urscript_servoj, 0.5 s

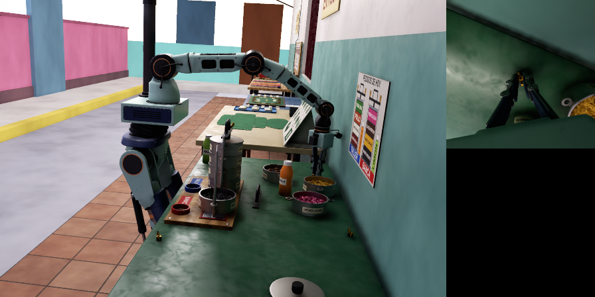R joints -3 79 7 46 -8 56 -29, 692 62 25, -1 1 -100, 60 -80 -1, 14. Torso joints 422. Base. Camera 496 -1684 548, -12 96 -25, 99 14 5
servoj([-0.0440, 1.3705, 0.1186, 0.8084, -0.1326, 0.9740, -0.5005])
rq_move(229)
set_torso([0.422])
set_base([0.000, 0.000, 0.0000])

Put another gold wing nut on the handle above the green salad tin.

servoj([-0.0006, 1.1571, 0.1197, 1.0613, -0.1305, 0.9372, -0.5119])
rq_move(254)
